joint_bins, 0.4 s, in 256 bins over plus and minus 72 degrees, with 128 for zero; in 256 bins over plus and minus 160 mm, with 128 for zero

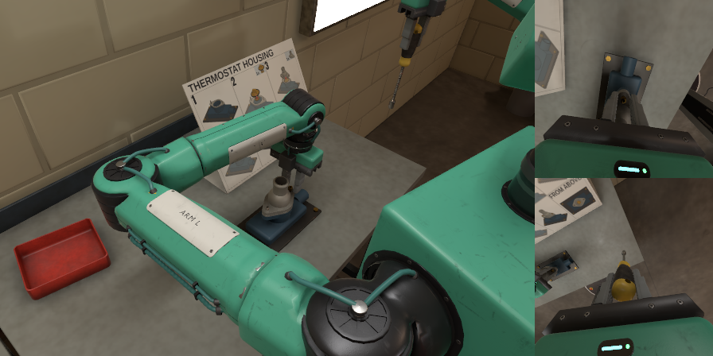R joints 118 62 -91 97 107 -111 -141, 538 -396 363, 0 0 -100, -1 -100 0, 33. L joints 83 17 -86 106 -97 93 16, 490 -23 104, 1 -1 -100, -96 -30 -1, 22. Torso joints 598. Base. Camera -11 444 738, 58 -46 -67, -57 -82 6

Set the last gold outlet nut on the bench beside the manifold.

128 128 128 128 128 128 128 54 128 128 128 128 128 128 128 1 128 128 128 128
